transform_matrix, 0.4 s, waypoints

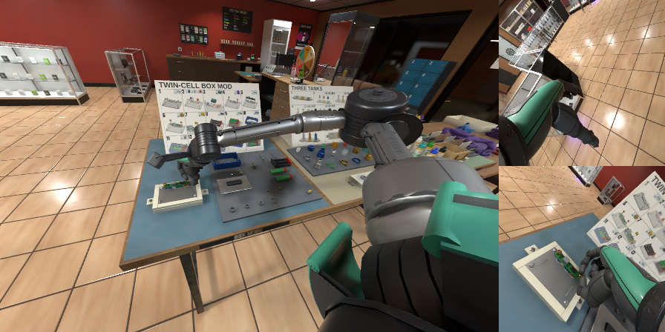R 535 -194 37, 6 1 -100, 100 -4 6, 0, tips 14 36 106, 22 55 108, 7 44 72, -10 41 65, -21 40 59. L 477 360 297, 0 0 -100, -85 -53 0, 96, tips 15 12 123, 21 -106 124, 4 -106 125, -13 -107 122, -28 -104 102. Base. Head -40 30. Camera 130 -58 400, 59 -56 -58, -64 -76 9
right matrix: 0.041 0.998 0.056 0.535 0.999 -0.041 0.005 -0.194 0.008 0.055 -0.998 0.037; gripper: 0.000; thumb: 0.014 0.036 0.106; index: 0.022 0.055 0.108; middle: 0.007 0.044 0.072; ring: -0.010 0.041 0.065; little: -0.021 0.040 0.059
left matrix: 0.531 -0.848 0.002 0.477 -0.848 -0.531 0.000 0.360 0.001 -0.001 -1.000 0.297; gripper: 0.096; thumb: 0.015 0.012 0.123; index: 0.021 -0.106 0.124; middle: 0.004 -0.106 0.125; ring: -0.013 -0.107 0.122; little: -0.028 -0.104 0.102
base: 0.000 0.000 0.000
head: -0.704 0.522

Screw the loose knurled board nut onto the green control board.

right matrix: 0.041 0.998 0.055 0.534 0.999 -0.041 0.005 -0.194 0.007 0.055 -0.998 0.036; thumb: 0.019 0.035 0.106; index: 0.019 0.056 0.108; ring: -0.010 0.041 0.064
